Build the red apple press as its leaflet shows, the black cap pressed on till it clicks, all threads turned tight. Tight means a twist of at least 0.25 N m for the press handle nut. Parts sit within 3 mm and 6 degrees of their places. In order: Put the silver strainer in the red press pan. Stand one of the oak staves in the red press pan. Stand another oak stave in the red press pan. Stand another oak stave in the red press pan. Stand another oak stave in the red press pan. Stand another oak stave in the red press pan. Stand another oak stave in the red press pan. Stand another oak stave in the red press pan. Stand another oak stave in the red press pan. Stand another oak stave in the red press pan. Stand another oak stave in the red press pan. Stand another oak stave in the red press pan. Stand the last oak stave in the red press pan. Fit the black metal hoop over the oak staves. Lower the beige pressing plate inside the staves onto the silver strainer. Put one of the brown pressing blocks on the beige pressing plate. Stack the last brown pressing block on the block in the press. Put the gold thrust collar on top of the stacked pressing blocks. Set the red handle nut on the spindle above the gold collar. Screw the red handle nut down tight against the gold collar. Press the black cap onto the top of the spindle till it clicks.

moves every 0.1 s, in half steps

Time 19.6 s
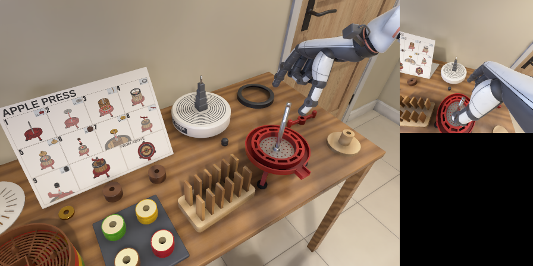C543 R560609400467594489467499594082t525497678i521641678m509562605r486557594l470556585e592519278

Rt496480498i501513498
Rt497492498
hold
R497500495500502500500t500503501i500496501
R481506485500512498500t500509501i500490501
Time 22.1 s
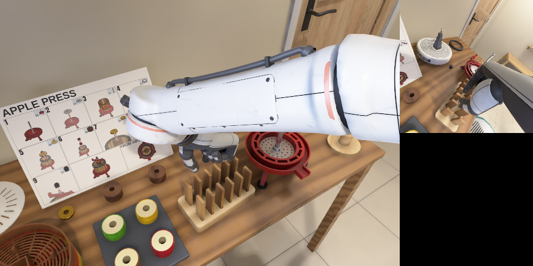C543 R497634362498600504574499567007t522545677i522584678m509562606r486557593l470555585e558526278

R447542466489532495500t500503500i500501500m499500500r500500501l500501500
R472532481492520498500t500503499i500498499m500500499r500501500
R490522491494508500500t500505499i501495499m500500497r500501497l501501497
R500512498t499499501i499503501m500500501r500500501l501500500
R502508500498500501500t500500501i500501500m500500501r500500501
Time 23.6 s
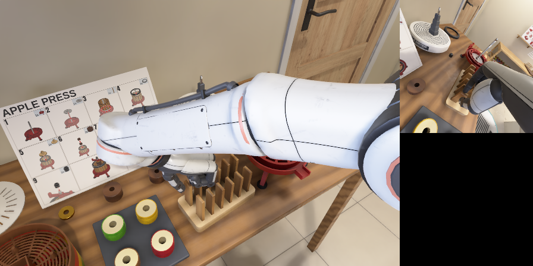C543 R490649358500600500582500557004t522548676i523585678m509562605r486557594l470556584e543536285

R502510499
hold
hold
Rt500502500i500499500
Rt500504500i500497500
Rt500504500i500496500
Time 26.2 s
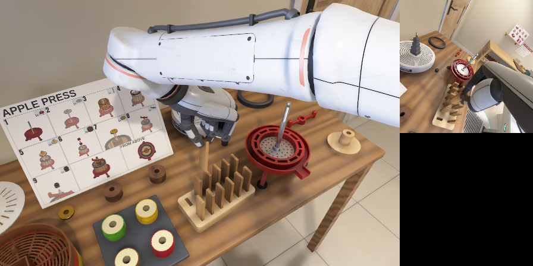C543 R504617368500600500590500544000t521555676i524578678m509564589r486560580l469559572e553530284

R592496570501528496500
R596500571501530496500
R594504571503530497500
R596506571503530497500
R590510568501528496500
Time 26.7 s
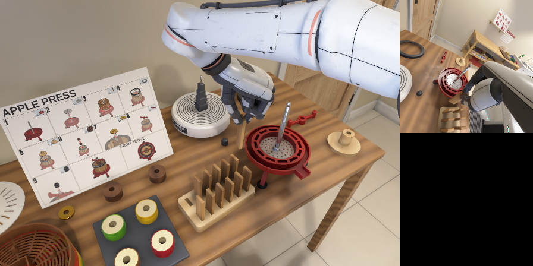C543 R529618389503600500599497516000t521555676i524578678m509564589r486561580l469559572e557533296

R585516562501526496500
R568522550501522496500
R551524535503518497500
R527522517503510497500t503515495
R507516504
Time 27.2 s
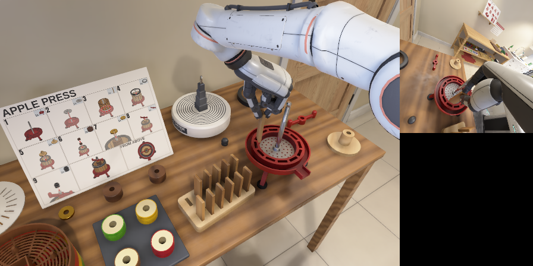C543 R543624399505600500600495500000t522555676i524578678m509564589r486561580l469559572e559540307

R500510498
R500508498
hold
hold
hold
R503498497500502502500
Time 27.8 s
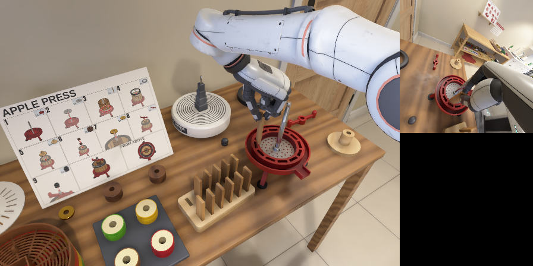C543 R543626399505600500600495501000t522554676i524578678m509564589r486561580l469559572e559541307

R501502496499506504500
R499506496499510504500
R499506496499510504500
R501508496500508502500
R503508497500504502500
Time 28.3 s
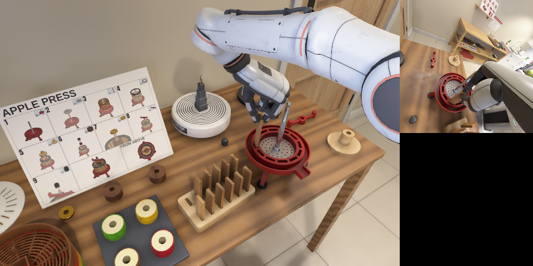C543 R542628399503600499600497493000t522554676i524578678m509564589r486561580l469559572e559542309

R503508497
R502508499
R502510499
R502510499
R503508497
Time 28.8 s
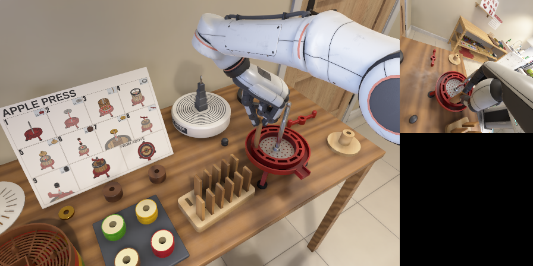C543 R542631399502600499600498493000t522554676i524578678m509564589r486561580l469559572e558543309

R502508499
R502508499
R502508499
R502510499t504515495
R502508499
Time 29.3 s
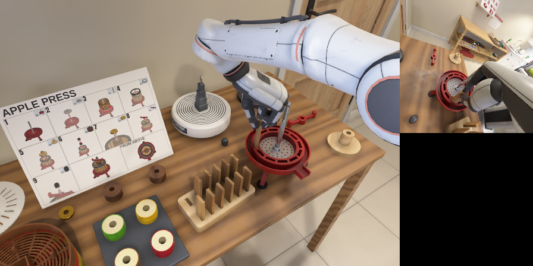C543 R542634399502600499600498493000t522555676i524578678m509564589r486561580l469559572e558544310

R502498499
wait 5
Rt503514496i502487495
Rt501506498i500494498
Rt500499500i500501500
Rt500499500
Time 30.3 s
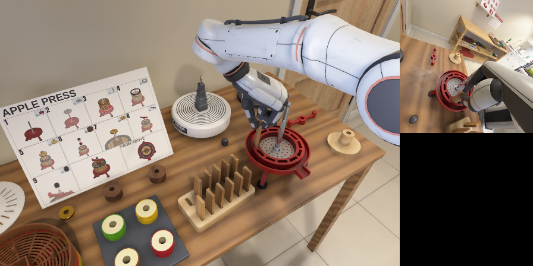C543 R542634399502600499600498493000t522553676i523579678m509564589r486561580l469559572e558544310

Rt500499500i500502500
Rt501498500i500502500
Rt501497500i500503500
hold
Rt499498500i499503500m500498506r500500504l501498504
R503482497m500499506r500498505l500498504
R503460497t499499500i499502500m500498511r500497510l501498508
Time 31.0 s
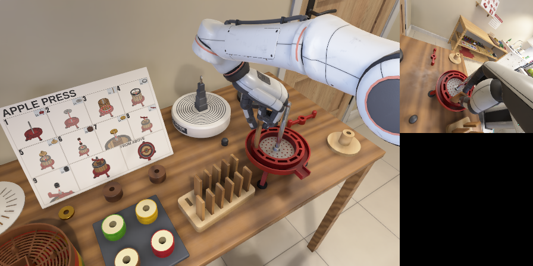C543 R542633398502600499600498493003t522549676i523584678m509562594r486560583l469557575e558543310

R498450493500498500500m500500506l501498506
R491458487498494500500t499499500m499501506r500500505l500500504
R475474469492488500500m500500503r500500503l500500502
R459488451487480501500m500500503r500500503l500500503
R441500432485474501500m500500503l501500502
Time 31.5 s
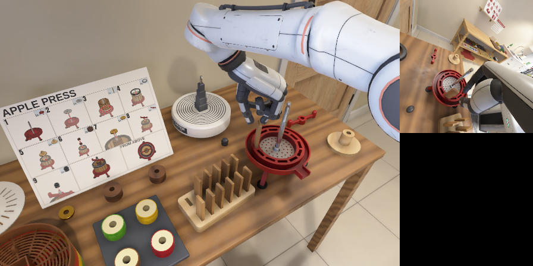C543 R537624392502600494600498502004t521549676i523585678m509562602r486558592l469556583e558539305

R431510419484470500500m500500503l501500502
R425516413484468498500l501499501
R424520415482468498500
R426522416482470498500
R430526419482470498500
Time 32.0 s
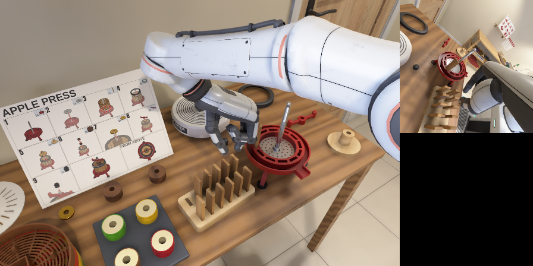C543 R516629369508598480595498531004t521548676i522585678m509562605r486558593l470555585e551536295

R428530418483468496500
R430532423483470496500
R442534434484476496500
R457534450488480497500
R474528471492488498500
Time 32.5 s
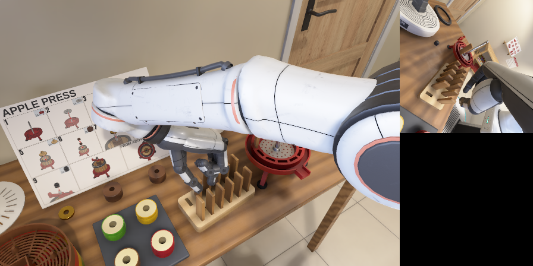C543 R500638349520593470583499555004t521548676i522585678m509562605r486558593l470555585e541540289

R491518487496494499500
R500512498
R504508499
R504506499
hold
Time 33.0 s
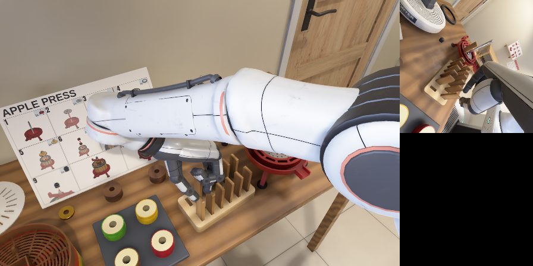C543 R499642347522593469582500557004t521548676i522585678m509562605r486558593l470555585e539541290

R502498500
hold
hold
R500506498
R497516497500498502500
R497522497
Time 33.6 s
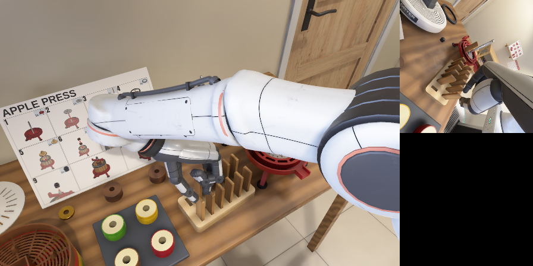C543 R498644348522593469582500558004t521548676i522585678m509562605r486558593l470555585e539542290

R500522498
R502520499
R502518499
R502514499
hold
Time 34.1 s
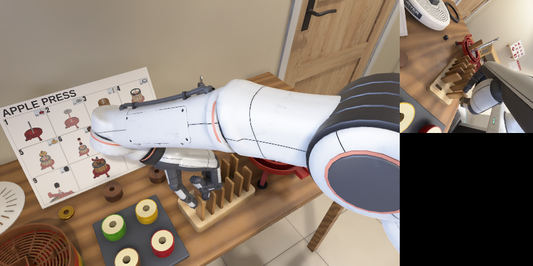C543 R498650347521593469581501558004t521548676i522585678m509562605r486558593l470555585e537544291

hold
hold
Rt500499500i499501500
Rt500503500i500496500
hold
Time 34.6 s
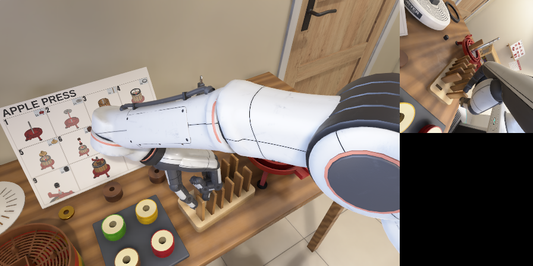C543 R498650347521593469581501558004t521548676i522585678m509562605r486558593l470555585e537544291

hold
Rt500503500i500496500
Ri500496500
Rt500503500i500496500
Rt500499500i500499499
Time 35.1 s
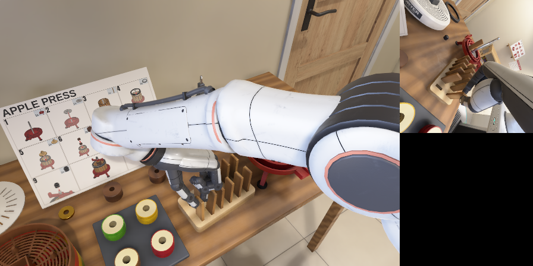C543 R498650347521593469581501558000t521552676i523579678m509562605r486558593l470555585e537544291

Rt501506498i501493497m500500498r500500498l500501498
Rt501513496i502487495m500499495r500500496l501500496
Rt502517495i503485495r500500496l501501496
R502488499m500500495r500500496l501501496
R502470499i503485495m500500495r500500496l501501496
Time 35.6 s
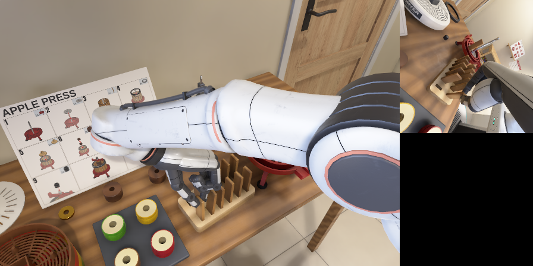C543 R498649347521593469581500558000t522554676i524578678m509561600r486557589l470556580e538544291

R500450498502494500500r500501496
R500434500502486500500m500500496r500501496l500501497
R496418509500474500500m500500496r500501496l500501497
R488408524500460500500
R482404539500450498500m500501496r499501497l500501497
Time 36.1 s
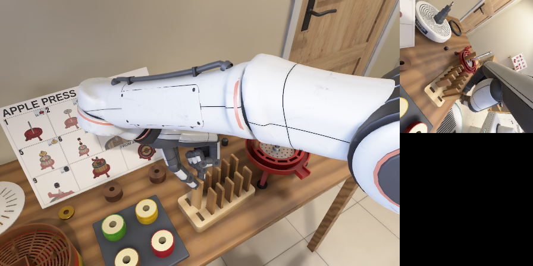C543 R496630351527593475568500573000t522554676i524578678m509562593r486558583l470558575e543536285

R483414553500448498500
R485426570502448500500m500501497r499502498
R488438582502448500500
R494446589504448501500
R504456594504448501500t502515495m500501499r500502499l500501499
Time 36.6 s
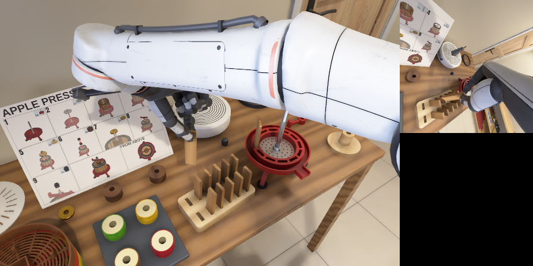C543 R493610371537592491525500597000t522554676i524578678m509563589r486560580l469559573e549532284

R518468595503448503500
R534478595503448503500
R553490587505448505500
R569500579505448505500
R584508562505448505500
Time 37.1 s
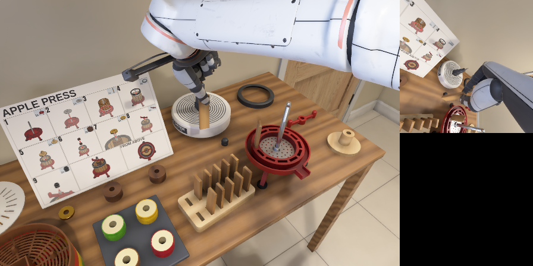C543 R503606398537592510475499597000t522554676i524578678m509564589r486562580l469560572e562527285

R593518548503448505500
R597524534503450505500
R588524520503458505500
R574522508501464504500
R565520504501470504500
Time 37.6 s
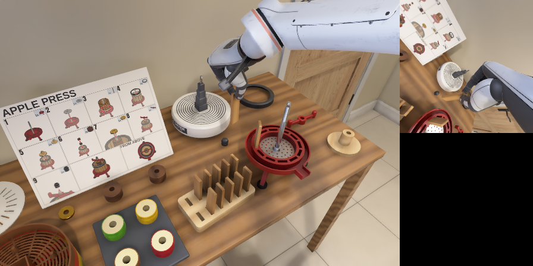C543 R525612407528593526437498577000t522554676i524578678m509564589r486562580l469560572e577521280

R555518501501476504500
R548516499501480502500t503515495
R540516498500482502500
R538516497500482502500
R538518497500480500500
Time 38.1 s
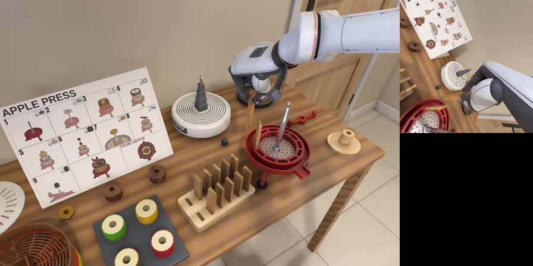C543 R537617408520593531423496563000t522554676i524578678m509564589r486562580l469560572e583519278

R536520495500480500500
R532524494500480502500
R526526496500482502500
R517522498500486500500
R509518498
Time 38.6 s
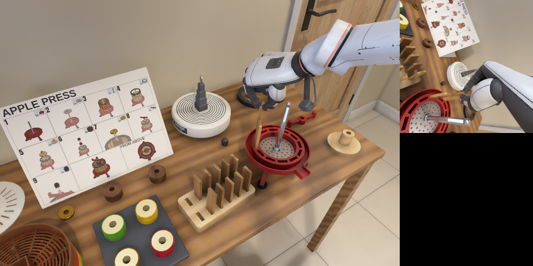C543 R544623408515593534413495549000t522554676i524578678m509564589r486562580l469560572e585520281

R503516497
R501512496
R500506498
hold
hold
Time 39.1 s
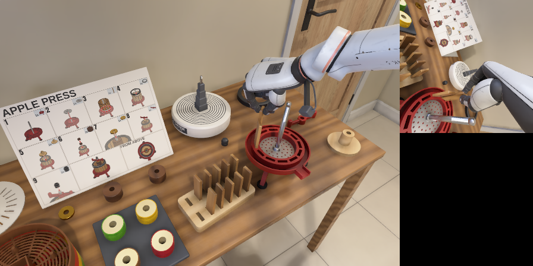C543 R544626407515593534413496549000t522554676i524578678m509564589r486562580l469560572e585521282

hold
Rt504515495i501485494
hold
R503500497503506503500
R503502497505514505500
R503502497505514503500
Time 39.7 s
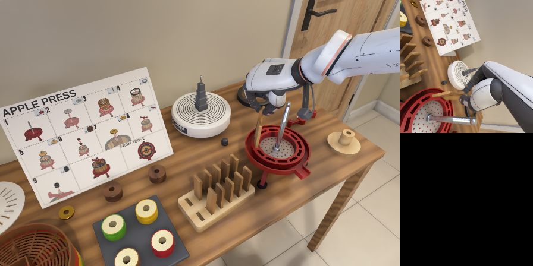C543 R545627407514593535416493553000t522554676i523577678m509564589r486562580l469560572e585520281

R503504497504508501500
R502506499
R500508498
R500510498
R502510499
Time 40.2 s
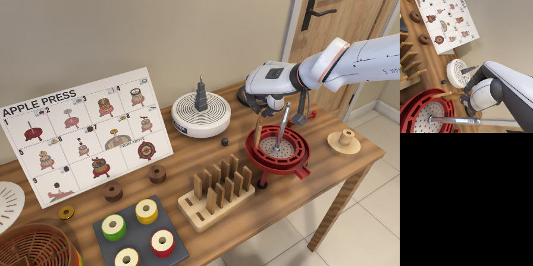C543 R545629407515592536417492556000t522554676i523578678m509564589r486562580l469560572e585520281

R501498496
R501496496
hold
hold
hold
hold
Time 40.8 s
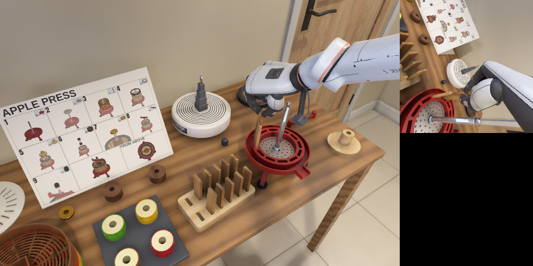C543 R545629407515592536417492556000t522554676i523578678m509564589r486562580l469560572e585520281

R502488499
R502480499
R502484499
hold
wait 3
R500498498
